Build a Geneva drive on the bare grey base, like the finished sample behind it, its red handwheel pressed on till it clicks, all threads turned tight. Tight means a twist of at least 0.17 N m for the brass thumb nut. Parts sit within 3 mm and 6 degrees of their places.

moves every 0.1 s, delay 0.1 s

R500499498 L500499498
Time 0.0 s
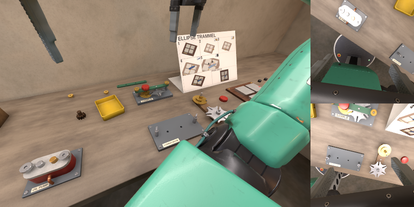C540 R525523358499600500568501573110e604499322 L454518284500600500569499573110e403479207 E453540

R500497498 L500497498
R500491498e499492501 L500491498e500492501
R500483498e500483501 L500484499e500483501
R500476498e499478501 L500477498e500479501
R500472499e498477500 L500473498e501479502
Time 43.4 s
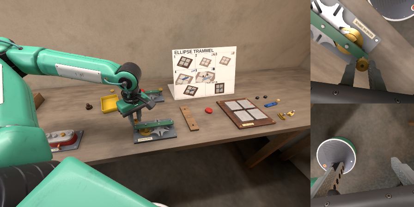C541 R632522247500600501591501459110e623499160 L481601332500600499423500436024e389534336 E524541

hold
hold
hold
L498500500
hold
hold
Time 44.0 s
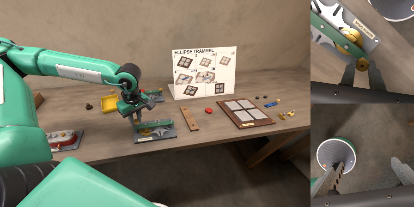C541 R632522247500600501591501459110e623499160 L480601332500600499423500436024e388534336 E524541

hold
L498504499501501500500
L496509498
L497509498501500499500
L498507499
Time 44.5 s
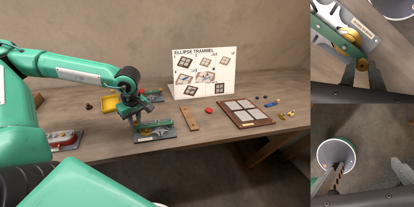C541 R632522247500600501591501459110e623499160 L480604332500600500422500437024e388535336 E524541

L499506500
L499506499
hold
L499501499
hold
hold
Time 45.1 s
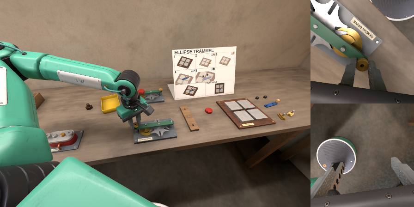C541 R632522247500600501591501459110e623499160 L480606332501600501423501437024e387537336 E524541

L499501499500514500500
L499501499500530500500e501501501
L498501499500543500500
L498501499500553500500
L498501499500556501500e500502501
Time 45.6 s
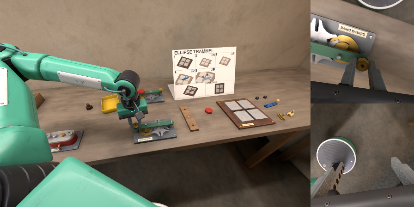C541 R632522247500600501591501459110e623499160 L480607332501600501402501482024e387538336 E524541

L498501499500556501500
L498501499500557501500
L498501499500558500500e501504501
L498501499500557500500
L498501500500556501500e500501501
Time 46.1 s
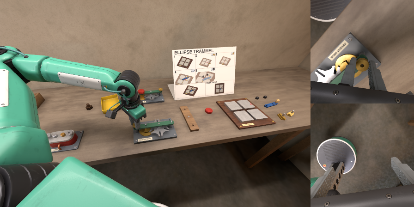C541 R632522247500600501591501459110e623499160 L480607332501600501438500578024e387540336 E524541

L498501500500556501500
L498501500500557501500
L498501500500557500500e501504501
L498501500500556500500
L498501500500557501500e500501501
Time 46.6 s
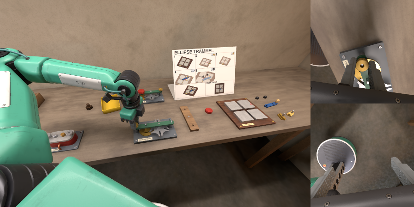C541 R632522247500600501591501459110e623499161 L480607332501600501538499592024e387541337 E524541

L498501500500558501500
L498501500500557500500
L499501500500557500500e501502501
L499501500500557501500
L499501500500557501500
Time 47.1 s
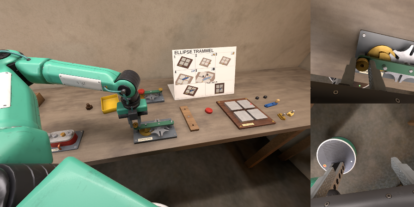C541 R632522247500600501591501459110e623499161 L480607332501600501600499509024e387543337 E524541

L499501500500556500500e502503501
L499501500500557500500
L499501500500557500500e502503501
L499501500500555500500
L499501500501547500500e501500500
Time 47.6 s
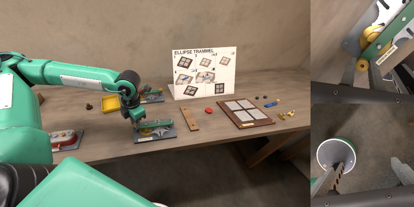C541 R632522247500600501591501459110e623499161 L480607332501600500556500417024e387544338 E524541

L499501500500536500500
L499501500500520500500
L499501500501507500500
hold
hold
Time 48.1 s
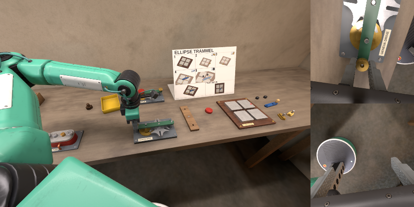C541 R632522247500600501591501459110e623499161 L480607332501600501515501401024e387544338 E524541

L499499499500500500500
hold
hold
hold
L499500500500499500510
L499501500500496500507
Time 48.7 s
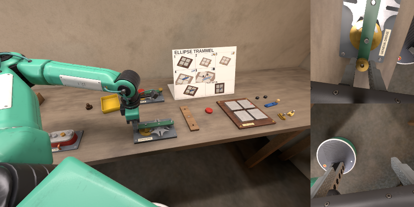C541 R632522247500600501591501459110e623499160 L480607332501600501515500401024e387544337 E524541

L499501499500484500500
L500500499500471500500
L500499499500457500500e502495500
L499499499500447500500
L499499499500444500500
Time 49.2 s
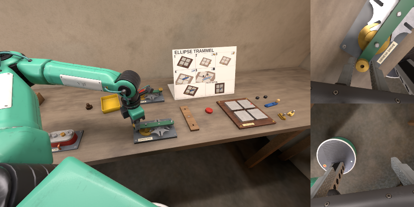C541 R632522247500600501591501459110e623499160 L480607332501600501563500423031e387544337 E524541

L499499499500444500500e501497500
L499499500501443500500
L500499500501443500500
L500499499500443499500e500496499
L499499499500442499500
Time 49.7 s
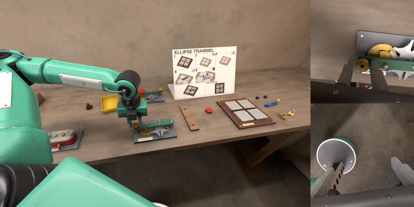C541 R632522247500600501591501459110e623499160 L480607332500600501598500520031e387543337 E524541

L499499499500443500500
L499499499500443500500e501497500
L500499499500443499500
L500499499500443500500e500495500
L499499499500443500500
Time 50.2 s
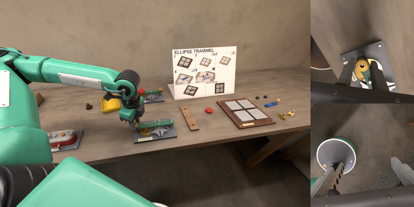C541 R632522247500600501591501459110e623499160 L480607332501600500527500596031e387541337 E524541

L499499499501444500500
L499500499501443500500e501496500
L500500500500442500500
L500499499500443499500e501495499
L499499499500443500500
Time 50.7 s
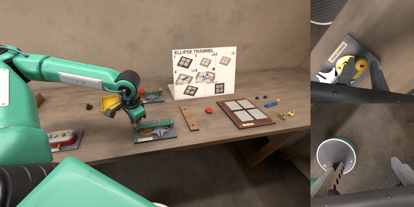C541 R632522247500600501591501459110e623499160 L480607332500600500427500568031e387539337 E524541

L499499499500443500500
L500499499501443500500e501496500
L499499500501443500500
L499499500500443500500e500494499
L499500499500443499500
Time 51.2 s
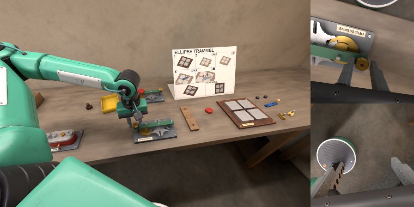C541 R632522247500600501591501459110e623499160 L479606332500600501406501467031e387537336 E524541

L500500499500445500500
L500500499500453500500e502497501
L500499500500464500483
L499499499500481500500
L499499499500497500500
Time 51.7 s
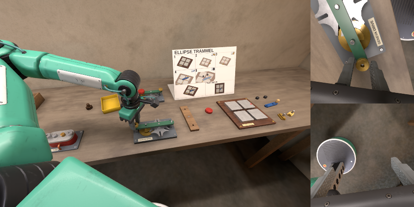C541 R632522247500600501591501459110e623499160 L480607332500600501463501407031e388535336 E524541

L499499499500515500500
L499500499500530500500e500500500
L499500500500543500500
L499500499500553500500
L499500499500557500500e500503501
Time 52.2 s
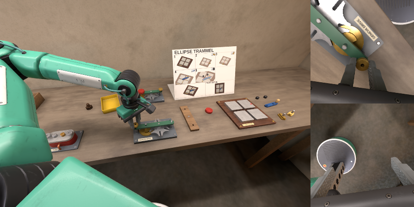C541 R632522247500600501591501459110e623499160 L479606332500600501423501437024e388536336 E524541

L499500499500558500500
L499500499500557500500
L499500499500557500500e500503501
L499500499500557500500
L499500499500558501500
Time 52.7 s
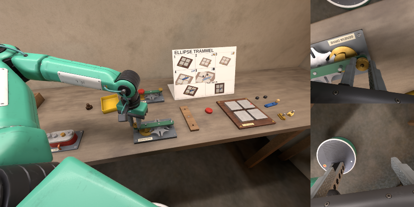C541 R632522247500600501591501459110e623499160 L480607332501600501408500540024e387538336 E524541

L498500499500558501500e501502501
L498500499500558500500
L498500499500558500500e500502500
L498500499500557501500
L498500499500558501500
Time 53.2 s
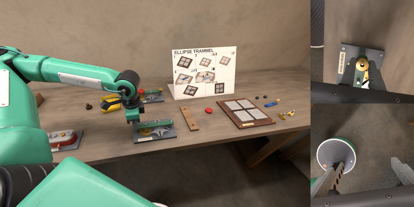C541 R632522247500600501591501459110e623499160 L480607332501600501494499600024e387540337 E524541

L498500499500558500500e500502500
L498500500500558500500
L498500500500557501500
L498500500500557501500e501503502
L498500500500558500500
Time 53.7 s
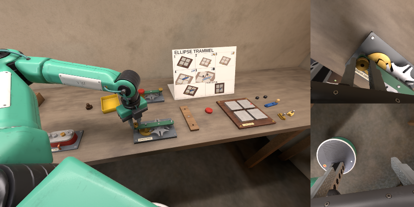C541 R632522247500600501591501459110e623499161 L480607332501600501586499551024e387542337 E524541

L498500500500558500500e500502500
L499500500500557501500
L499500500500557501500e501501502
L499500500500558500500
L499500500501558500500e500501500
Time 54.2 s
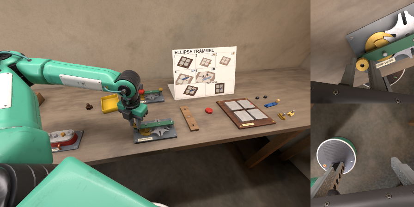C541 R632522247500600501591501459110e623499161 L480607332501600500584500446024e387543337 E524541

L499500500501556500500
L499500500500548500500
L499500500500536501500
L499500500501520500500
L499500500500507500500
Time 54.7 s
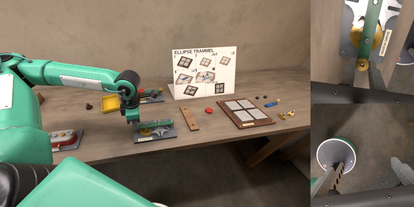C541 R632522247500600501591501459110e623499161 L480607332500600500514500401024e387545337 E524541

hold
hold
L500500500500499500510
L500500500501495500507
L499500499500483500500e502497500
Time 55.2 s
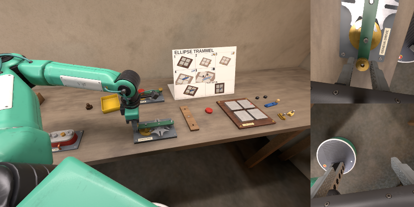C541 R632522247500600501591501459110e623499161 L480607332501600501513500401033e387545338 E524541

L499499498500470500500
L499499499500457500500e502497500
L499499499500448500500
L500499499500443500500e501495500
L500500499501442500500
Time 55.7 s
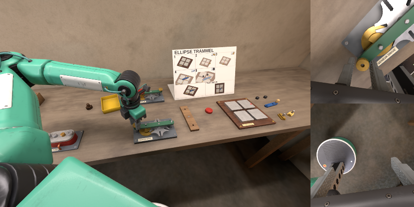C541 R632522247500600501591501459110e623499160 L480607332500600500576500435031e387544337 E524541

L499499500501442500500
L499499499500442499500e500499499
L499500499500442499500
L499500499500443499500e501494498
L500499500500443500500
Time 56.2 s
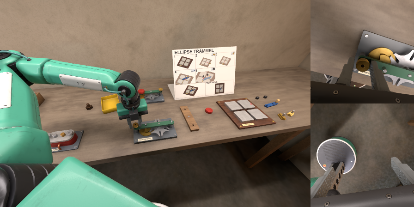C541 R632522247500600501591501459110e623499160 L479607332500600501592499539031e387543337 E524541

L500498500500442500500
L500499499501443500500
L499500499501443500500e500495500
L499500499500442499500
L499499499500442499500
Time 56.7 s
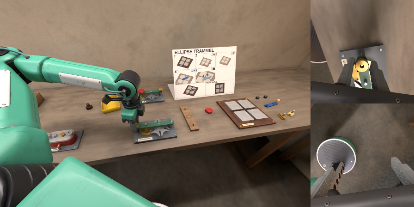C541 R632522247500600501591501459110e623499160 L480607332500600501508499600031e387540337 E524541

L499499499500442500500e501496500
L500499499500443500500
L500499499500443500500
L500500499500442500500e501496500
L499500500501442500500
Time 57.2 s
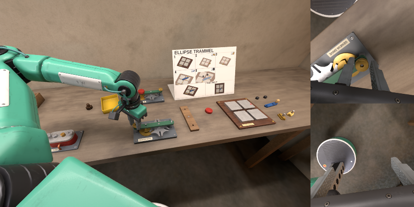C541 R632522247500600501591501459110e623499160 L479607332500600500415500552031e387540337 E524541

L499499499501442500500e500494499
L499499499500442500500
L500499499500443500500
L500500499500443500500e501494500
L499500499500444500500
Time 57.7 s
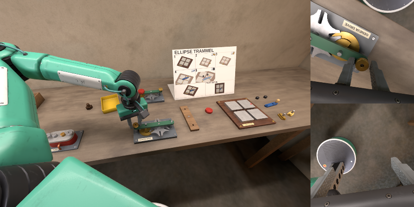C541 R632522247500600501591501459110e623499160 L480607332500600501415501447031e388537336 E524541

L499499500500452500500
L499499500500464500483
L499499499500481500500
L500499499501497500500
L500499499500515500500e501499501
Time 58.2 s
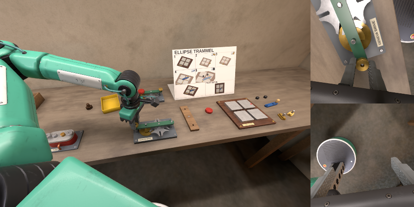C541 R632522247500600501591501459110e623499160 L479607332500600500465501406024e388536336 E524541

L500499499500530500500
L500499499500543500500e499502501
L499499499500553500500
L499499499500557500500e499503500
L499499499500558500500
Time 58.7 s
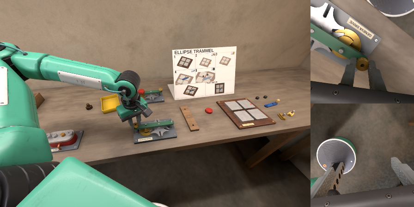C541 R632522247500600501591501459110e623499160 L480607332500600501411501454024e388537336 E524541

L499499499500558500500e501504501
L499500499500558500500
L499500499500558500500e500501500
L499500499500557501500
L498500499500558501500
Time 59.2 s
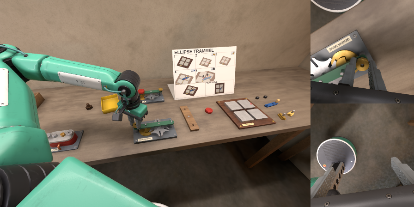C541 R632522247500600501591501459110e623499160 L480607332501600501419500559024e387538336 E524541

L498500499500557501500e499502501
L498500499500557501500
L498500499500557501500
L498500499500558501500e500504502
L498500499500558501500
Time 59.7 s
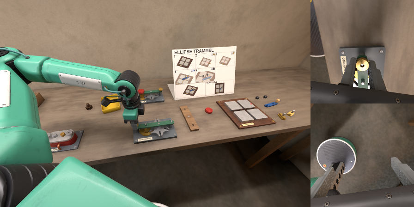C541 R632522247500600501591501459110e623499160 L480607332501600501515499599024e387541337 E524541

L498500500500558501500e500501501
L498500500500557500500
L498500500500558501500
L498500500500557501500e500500501
L498500500500557500500
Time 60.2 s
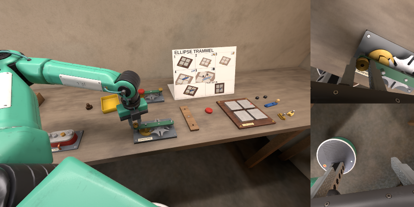C541 R632522247500600501591501459110e623499161 L480607332501600501595499531024e387543337 E524541

L499500500500557501500
L499500500500558501500e500502502
L499500500500558500500
L499500500500558500500e500501500
L499500500500555500500
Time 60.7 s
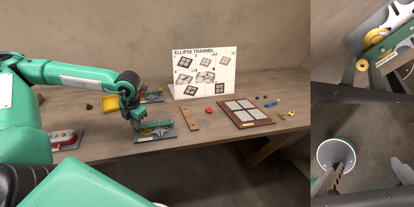C541 R632522247500600501591501459110e623499161 L480607332501600500571500429024e387544337 E524541

L499500500500547500500
L499500500500537500500
L500500500500521500500
hold
hold
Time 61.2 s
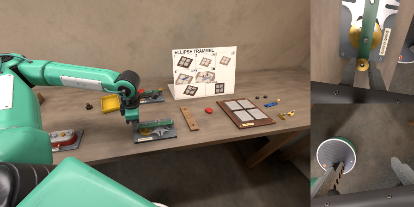C541 R632522247500600501591501459110e623499161 L480607332501600500512500401024e387545338 E524541

hold
L500500500500499500510
L500500500500495500507
L499499499500483500500e502497500
L499499499500470500500
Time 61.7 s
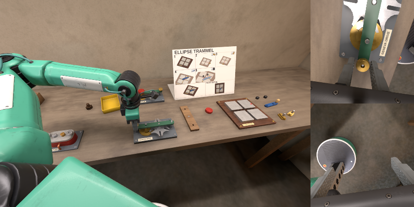C541 R632522247500600501591501459110e623499160 L480607332500600500518500402031e387545338 E524541

L499499499501457500500e501496500
L499500499500448500500
L500499499500443499500e500496499
L500499499500442500500
L499499499500442500500
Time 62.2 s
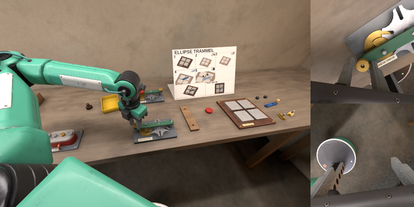C541 R632522247500600501591501459110e623499160 L480607332501600501589500455031e387544337 E524541

L499500499500443500500e500498500
L499500499501443500500
L500499499501443500500e501494500
L500499499500443499500
L500499500500442499500
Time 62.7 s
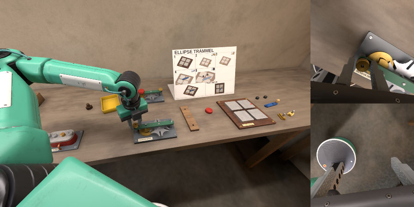C541 R632522247500600501591501459110e623499160 L480607332500600501581499558031e387542337 E524541

L499500500500442500500e501497500
L499499499500443500500
L500499499501443500500e501495500
L499499499501443500500
L499499499500443500500
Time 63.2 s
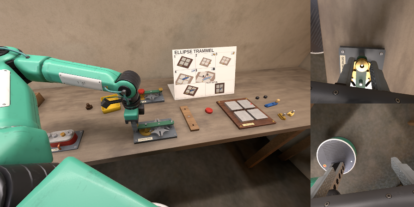C541 R632522247500600501591501459110e623499160 L480607332500600501484499599031e387540337 E524541

L499499499500443499500e501497499
L500500499500442499500
L500499499501442500500e501494500
L499500500500443500500
L499499499500443500500
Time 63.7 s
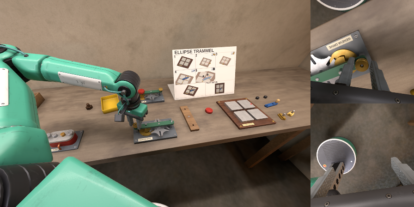C541 R632522247500600501591501459110e623499160 L480607332501600501405500531031e387538336 E524541

L499499499500443500500e502495500
L500499499500443500500
L500499499500442500500e502495500
L499500499500444500500
L499500500500452500500
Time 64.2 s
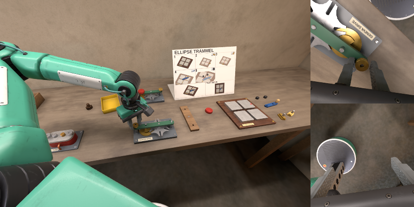C541 R632522247500600501591501459110e623499160 L480607332500600501429501430031e388537336 E524541

L499500500500464500483e502497500
L500499499500481500500
L500499499501498500500
L500499499500515500500
L500499499500530500500
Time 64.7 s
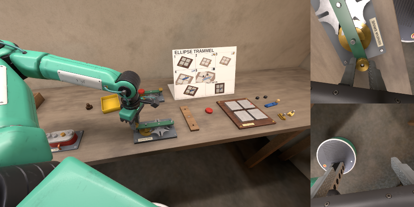C541 R632522247500600501591501459110e623499160 L480607332500600501461501408024e388536336 E524541

L500499499500544500500e500502501
L500499499500553500500
L499499499500557500500e499502500
L499499499500557500500
L499499498500557500500
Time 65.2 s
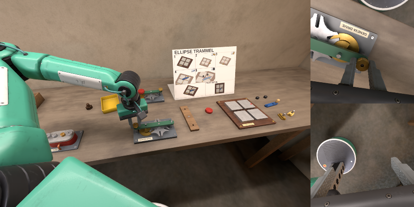C541 R632522247500600501591501459110e623499160 L480607332500600501403501475024e388537336 E524541

L499499498500557500500e500503501
L499499498500558500500
L499499498500558500500e500501500
L498499499500557501500
L498499499500557501500
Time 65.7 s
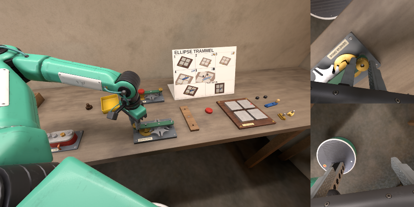C541 R632522247500600501591501459110e623499160 L480607332501600501434500575024e387539336 E524541

L498499499500558501500e499502501
L498499499500558501500
L498499499500558501500
L498499499500558500500e500502500
L498499500500558500500
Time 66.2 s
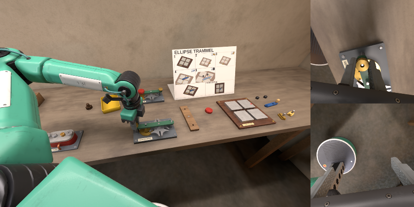C541 R632522247500600501591501459110e623499160 L480607332501600501536499593024e387541337 E524541

L498499500500558501500
L498499500500558501500e501503502
L498499500500557500500
L498499500500557500500e500501500
L498499500501557500500
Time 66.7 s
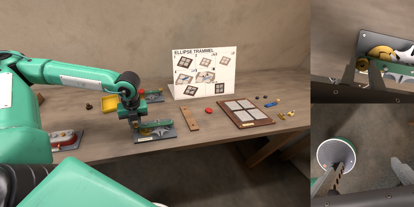C541 R632522247500600501591501459110e623499160 L480608332501600500600499510024e387543337 E524541

L499499500501557500500
L499499500500558501500e501502502
L499499500500558501500
L499499500500556500500e501501500
L499499500501548500500
